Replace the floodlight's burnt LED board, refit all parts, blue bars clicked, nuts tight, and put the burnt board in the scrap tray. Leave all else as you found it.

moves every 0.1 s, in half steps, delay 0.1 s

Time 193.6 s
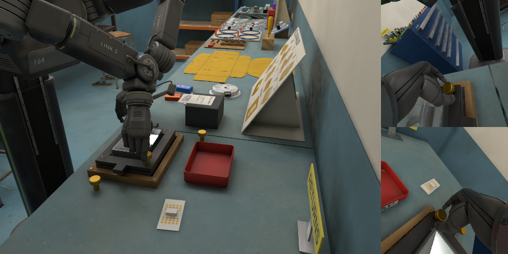C528 R470601400499600500499500400021t513516605i513563606m505536562r492534555l482533549e414516392 L453601450500600500596500527022t513484604i512437606m505463562r491466555l482467549e481511511

R498498501500494500500e504488507 L498498501500494500500e505508509
R498498501500494500500i500494500 L498498501500494500500t500496500i500507500e506508510
R498500501500496500500t500500499i500494500 L498498501500496500500t500499500i500507500e505508506
R498500501500494500500t500499500i500494500 L498498501500494500500t501501500i501507500e504508505
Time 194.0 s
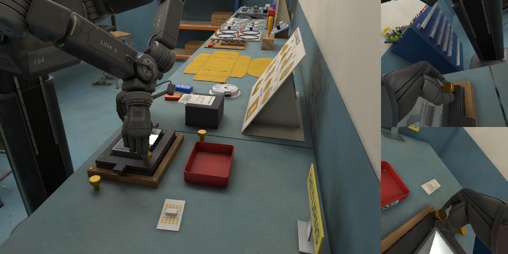C528 R470601400500600500502500400014t513520605i513557606m505536562r492534556l482533550e414515393 L453601450500600500595500530015t512481604i512444606m505463562r491466555l482467549e481511512

R497498500500488500500t500503499i500497499e498490504 L498498501500488500500t501497500i501505499e505506509
R498498501500460500500t500508499i501493498m500501499r500500499l500500499 L498500501500460500500t501491498i502509497m500500499r500500499l501500499
R500498503500428500500m500500497r500500497l500500498 L500500503500428500500t501485497i502514495m500500497r500500497l501500498
R498498501500394500500i501493498e436506433 L498498501500394500500t501485496i502515494
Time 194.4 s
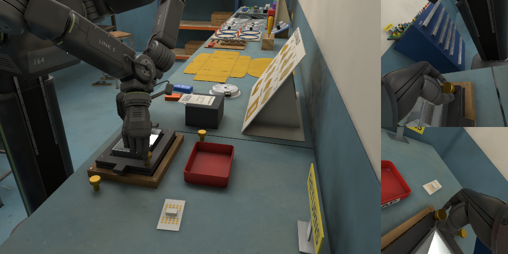C528 R470601400499600500515500401012t513521604i513555605m505537561r492534555l482533550e412512392 L453601450500600500591500542013t512480604i513447606m505463562r491466555l482467549e482510515

R497498503502378499500t500507499m500500497l501500498e412538407 L498498501500378500500t503486496m500500497l500500498
R496498501500396497500i501492498m500500497r500500498l501500498e414550413 L498498501500396500500m500500497r500500498l500500498
R497498500500426497500t500508498i502489497r500500498e436546439 L497496500498426501500t504485496i502514495r500500498
R497498500500452497500t500509498i502488497m500500497r500500498l500500498 L498496501500452500500i502513496m500500497r500500498l500499498e488478495
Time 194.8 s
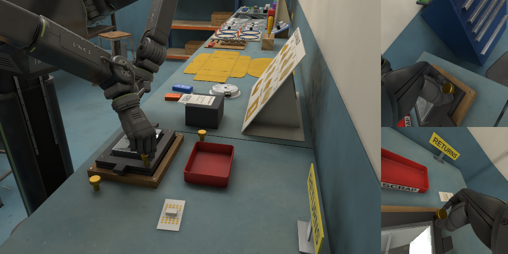C528 R470601400499600500566501425011t513522605i513556605m505536558r492533553l483533547e402516381 L453601449500600500554500584013t511480604i513448605m506463558r491466552l482467547e478502516

R498498501500464500500t499511497i502486496r500500498l500500498e466530471 L498498504500464500500
R497498503500468500500t499510498i502488497m500500498r500500498 L498498504502466499500t505484496i502512496m500500498r500500498l500499498
R497498503500468500500t499505499i501492498m500501498r500501498l500501499e472524479 L498498504503466497500m500500498r500499498
R497498503500468497500 L497498503502468499500
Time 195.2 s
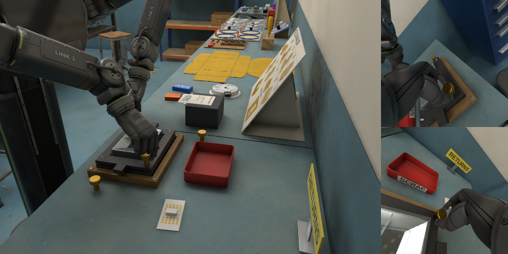C528 R470601400499600500583501444011t514522604i513555605m505536555r492533550l482533545e395521375 L453601449499600500531500595013t511480604i513448605m506463555r492466550l482466545e477500516

R498498501500468497500t499507498i501490497 L497498503500468500500
R498498501500458500500t499509498i502488497r500501499l500501499 L497498503500458500500m500499498r500499498l500499499e504508499
R496500501501424502500e465506483 L496498501498424501500e515532503
R494500502501396502500t498505499i501492498 L494498499500396500500e531568506
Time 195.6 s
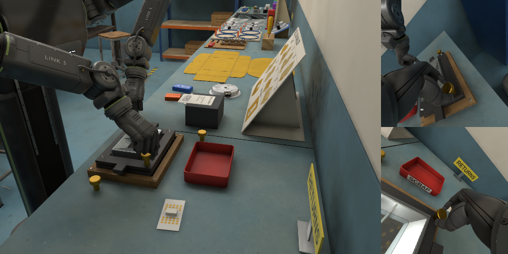C528 R470601400499600500594500465011t513522604i513556606m505537553r492535549l482534544e390522372 L453601450500600501507500600013t512480604i513447605m506462553r492465548l482465543e478501516

R496498501502390499500t499506498i501490497r499501499 L494498502500390500500e537590503
R499498498500402497500t500506498i502487496e494490499 L495498504502402499500
R500496497500414497500t501507498i503484495 L495498504500412500500
R499498498500412497500t501509498l500501499 L493498501500408500500e489524431
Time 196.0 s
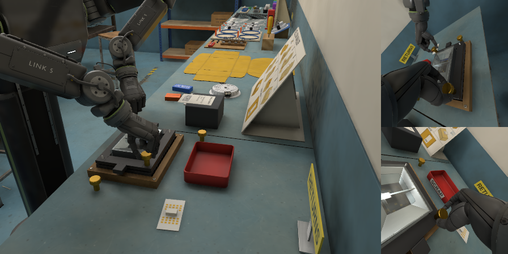C528 R470601400498600499598502518011t512523604i512557605m505537553r491535548l482534544e387520372 L453601450499600500456499590013t511479604i513447605m506462552r492464547l481465543e482511517

R497498500502400499500t499512497i502484495r500501499 L494498499500400500500e469500406
R496498498502386499500t499513497i502483495m500500499 L493498498502388499500e447474383
R494496499504374499500 L493498498502376499500t505487497r500499500e422452372
R496498501504368499500i503484495 L495498497500370497500e418458383
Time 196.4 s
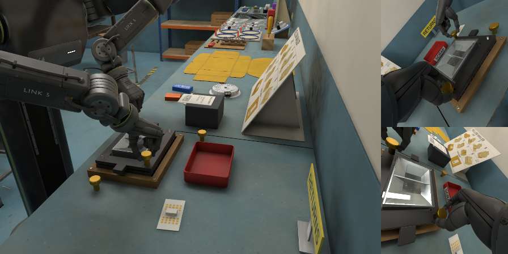C528 R470601400499600498574502567010t514524604i512556605m505537553r491536547l482535543e386531370 L453601450499600500415499552012t511478604i513446605m506462552r492464547l481465543e479513504

R496498501504376499500t498511497 L495498497500376497500e428470407
R497498503503398500500 L495498497499398498500e446486435
R497498503501436502500 L495498497499436498500
Rt499508498i502484496
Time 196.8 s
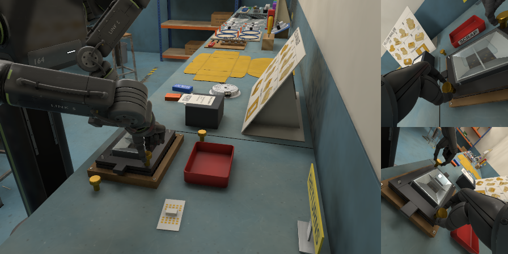C528 R470601400501600500508500600010t513525604i513557606m505537553r491536547l482535543e400540377 L453601450500600500402500480012t511478604i512445606m506462552r492464547l481465543e466507486

Rt499506498i502487497 L496498495500490500500
R496498501500498500500t499503499i501489498
Rt500505499i502488497m500500501
Rt500507498i502486496 L497498500500500500500
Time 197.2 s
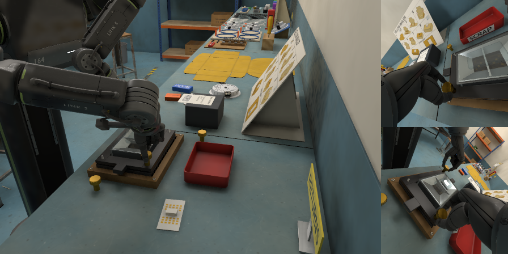C528 R470601400500600500500500600011t512523604i513557606m505537552r491536547l482535543e401540378 L453601450500600501404500472012t512478604i512445606m506462552r492464547l481465543e465507485

hold
Rt501508498m500501500
hold
hold
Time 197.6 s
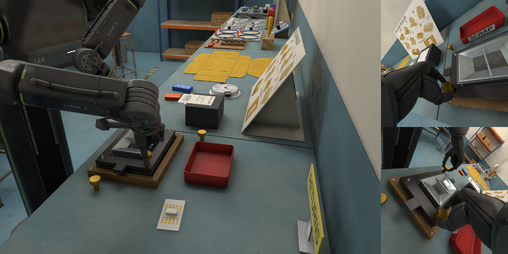C528 R470601400500600500500500600011t512523604i513556606m505538553r491536547l482535543e401540378 L453601451500600501404500471012t513478604i512445606m506462552r492464547l481465543e465507485

L498498501500500500500t504488497i503516495
hold
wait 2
R497498500500508500500t501507498i502488496 L496500495497508500500t501488497i501514496
R497498500500518500500t501503500i501495499 L496500493497520500500t501495499i501506498e507504505
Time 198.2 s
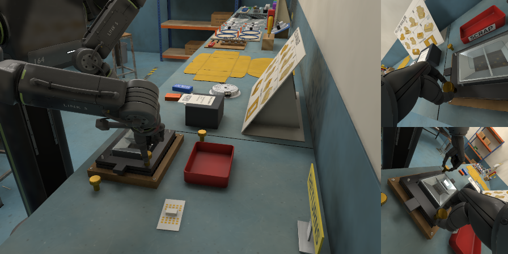C528 R470601400500600500500500600011t512523604i513556606m505538553r491536547l482535543e401540378 L453601451500600501404500472012t514478604i513446606m506462552r492464547l481465543e465507485

R496498498498548501500t500499500i500501500 L496498493498548501500t501500500i501500500e521506522
R496498498498578501500 L496498493498578501500t501501500i501499500e524496535
R497498500500610500500t500498500i500501500 L497500497498608501500t501503500i501500500e531486552
R498498501500628500500t500497500i500501500 L497500500500626500500t500503500i500499500e538484570
